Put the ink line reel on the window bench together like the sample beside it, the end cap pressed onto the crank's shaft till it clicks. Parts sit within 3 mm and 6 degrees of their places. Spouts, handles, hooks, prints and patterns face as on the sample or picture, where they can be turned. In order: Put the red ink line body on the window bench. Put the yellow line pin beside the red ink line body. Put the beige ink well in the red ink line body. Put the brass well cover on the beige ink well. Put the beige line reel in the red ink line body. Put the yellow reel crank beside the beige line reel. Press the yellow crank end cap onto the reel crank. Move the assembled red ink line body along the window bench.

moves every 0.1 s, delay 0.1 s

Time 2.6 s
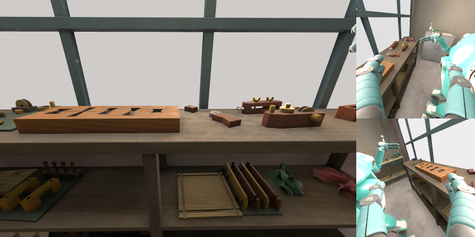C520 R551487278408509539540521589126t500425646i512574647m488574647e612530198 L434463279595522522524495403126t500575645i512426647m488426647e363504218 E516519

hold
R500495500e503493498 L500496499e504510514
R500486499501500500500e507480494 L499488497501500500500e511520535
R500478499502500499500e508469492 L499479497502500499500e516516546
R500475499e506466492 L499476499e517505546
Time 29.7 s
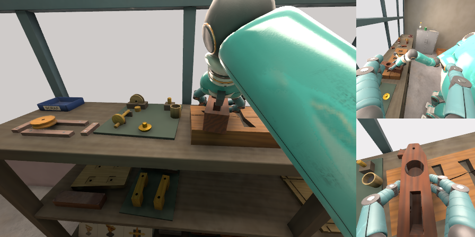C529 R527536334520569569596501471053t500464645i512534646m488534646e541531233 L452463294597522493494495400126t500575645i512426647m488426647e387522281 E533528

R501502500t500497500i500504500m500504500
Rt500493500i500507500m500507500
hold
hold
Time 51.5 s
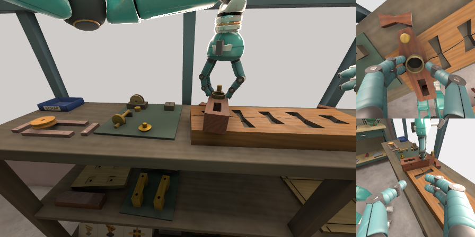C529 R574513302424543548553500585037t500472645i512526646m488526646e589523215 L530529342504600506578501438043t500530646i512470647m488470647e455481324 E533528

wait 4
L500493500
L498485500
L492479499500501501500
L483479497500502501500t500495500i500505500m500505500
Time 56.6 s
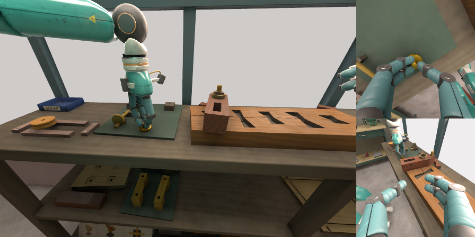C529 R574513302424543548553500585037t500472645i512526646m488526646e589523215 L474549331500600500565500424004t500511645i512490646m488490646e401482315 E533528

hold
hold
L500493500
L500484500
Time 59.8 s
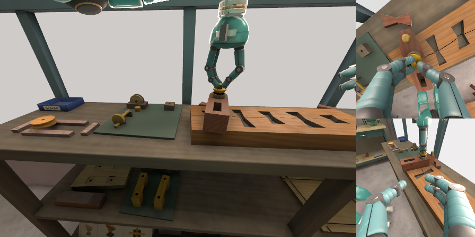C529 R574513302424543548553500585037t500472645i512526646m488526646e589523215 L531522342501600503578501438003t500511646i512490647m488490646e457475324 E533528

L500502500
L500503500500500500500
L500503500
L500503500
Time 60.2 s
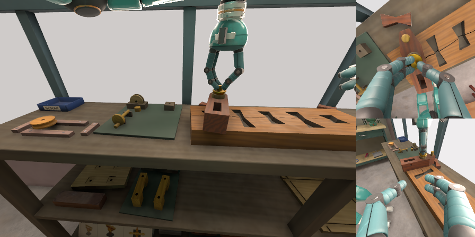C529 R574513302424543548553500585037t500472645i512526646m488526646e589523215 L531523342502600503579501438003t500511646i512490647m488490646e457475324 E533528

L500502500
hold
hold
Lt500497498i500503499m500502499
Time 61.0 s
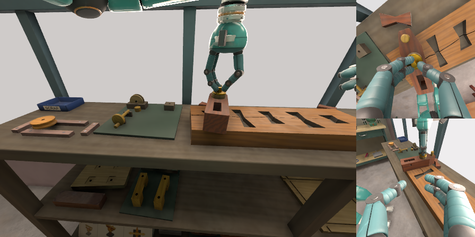C529 R574513302424543548553500585037t500472645i512526646m488526646e589523215 L531524342502600503578501438006t500512646i512489647m488490647e457476324 E533528

Lt500504500i500495500m500495500
Lt500506500i500494500m500494500
hold
hold
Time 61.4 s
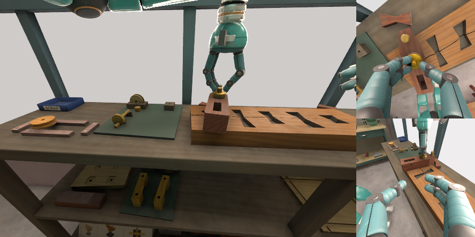C529 R574513302424543548553500585037t500472645i512526646m488526646e589523215 L531524342502600503578501438018t500518646i512483647m488484647e457476324 E533528

hold
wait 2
L499493500
L496485502500501500500t500504500i500497500m500496500
L487483506501505498500t500508500i500492500m500492500
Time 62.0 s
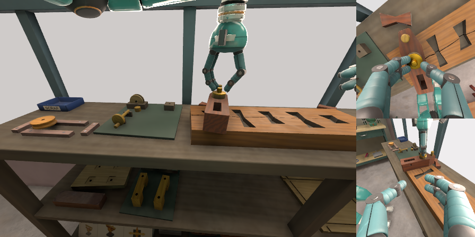C529 R574513302424543548553500585037t500472645i512526646m488526646e589523215 L531523341502600503578501438020t500519646i512482647m488483647e457475324 E533528

L476487510501508497500
L465493514502511496500m500495500
L459499517503514494500
L454502519503516494500
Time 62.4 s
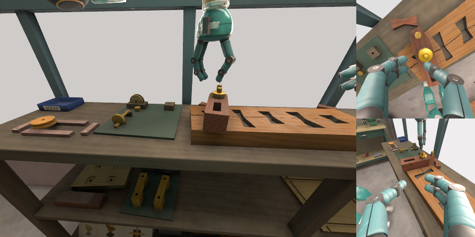C529 R574513302424543548553500585037t500472645i512526646m488526646e589523215 L519518347508600505569499428035t500526646i512474647m488475647e439473326 E533528

L452503520502517494500
L452503521502517494500
L452503521503516494500
L452502521503516494500
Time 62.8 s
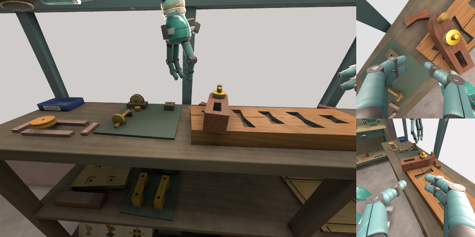C529 R574513302424543548553500585037t500472645i512526646m488526646e589523215 L498519356519598505548495413036t500527646i512474647m488474647e416473322 E533528

L452502521503517494500
L451503521503517494500
L452503521503517494500
L452503521503517494500
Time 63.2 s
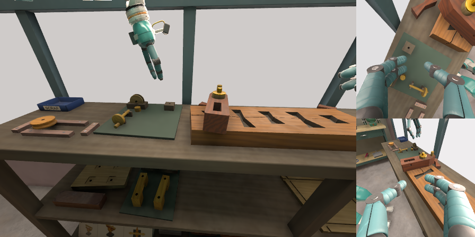C529 R574513302424543548553500585037t500472645i512526646m488526646e589523215 L480520364528596503528495404036t500527646i512474647m488474647e403471317 E533528

L452504521503517494500
L453505521503517494500
L456508520503516494500
L466514516502513495500
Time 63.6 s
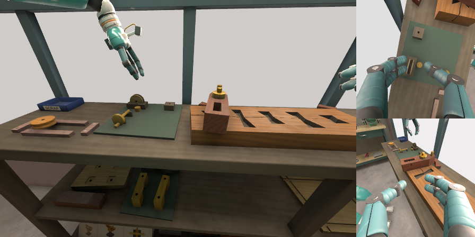C529 R574513302424543548553500585037t500472645i512526646m488526646e589523215 L459522373538593499503497400036t500527646i512474647m488474647e395470312 E533528

L478520511502509497500
L491520505501505499500
L500516501
L503509500
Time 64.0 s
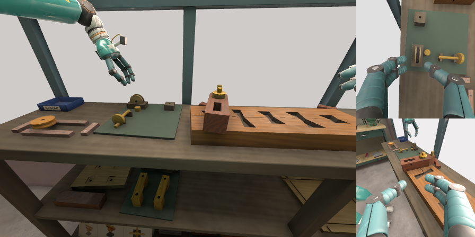C529 R574513302424543548553500585037t500472645i512526646m488526646e589523215 L449529378543590495488500401036t500527646i512474647m488474647e395474312 E533528

L501503500
L500500500
hold
L500501499
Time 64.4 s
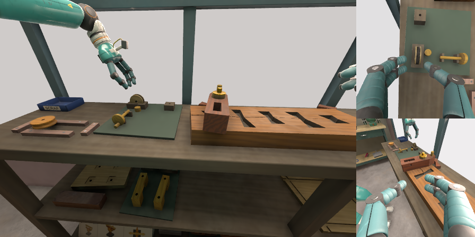C529 R574513302424543548553500585037t500472645i512526646m488526646e589523215 L449531378542590495488500401036t500527646i512474647m488474647e395476312 E533528

L501505497500501500500
L503509496
L505513496501501500500
L505515496501501501500
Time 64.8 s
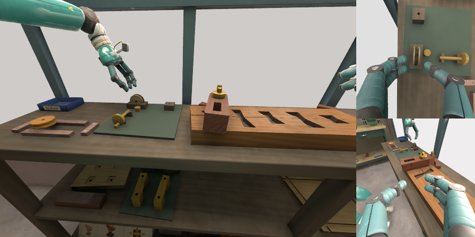C529 R574513302424543548553500585037t500472645i512526646m488526646e589523215 L451535376542590495487500401036t500527646i512474647m488474647e394477311 E533528

L506516497
L507514499
L505512499
L504509499
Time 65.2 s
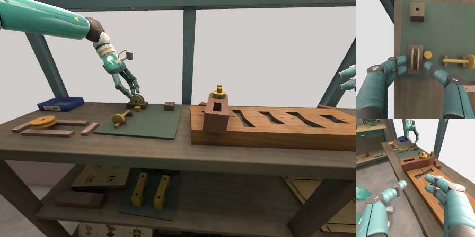C529 R574513302424543548553500585037t500472645i512526646m488526646e589523215 L453541375541591495486500401036t500527646i512474647m488474647e395480312 E533528

L502505500
hold
L500500500
Lt500495500i500505500m500504500
Li500506500m500505500
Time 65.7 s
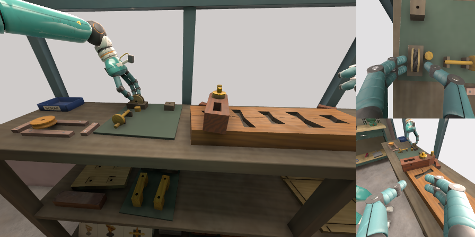C529 R574513302424543548553500585037t500472645i512526646m488526646e589523215 L454542375541591495486501401035t500526646i512474647m488474647e396480312 E533528

Lt500494500i500506500m500505500
Lt500494500i500506500m500505500
Lt500495500i500506500m500505500
Lt500495500i500506500m500505500
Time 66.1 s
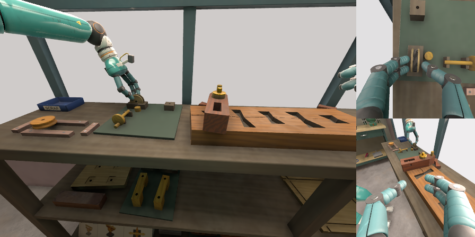C529 R574513302424543548553500585037t500472645i512526646m488526646e589523215 L454542375541591495486501401023t500520646i512480647m488480647e396480312 E533528

Lt500495500i500506500m500505500
Lt500499500i500502499m500505500
Lt500498499i500503499m500501500
Lt500493497i500507497m500504498
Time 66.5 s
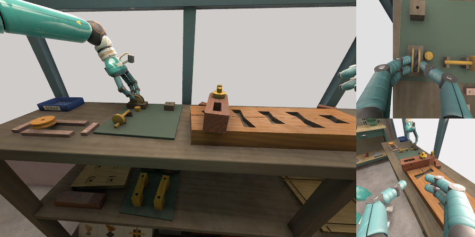C529 R574513302424543548553500585037t500472645i512526646m488526646e589523215 L453542375541591495486501401016t500517646i512485647m488485647e396480312 E533528

Lt500487495i500510497m500507497
Lt500485494i500512496m500510496
Lt500486494
hold
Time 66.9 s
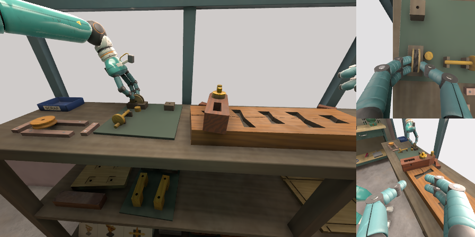C529 R574513302424543548553500585037t500472645i512526646m488526646e589523215 L454542375541591495486501401013t500515645i512485647m488485647e396480312 E533528

hold
L500492500
L500483500
L500474500
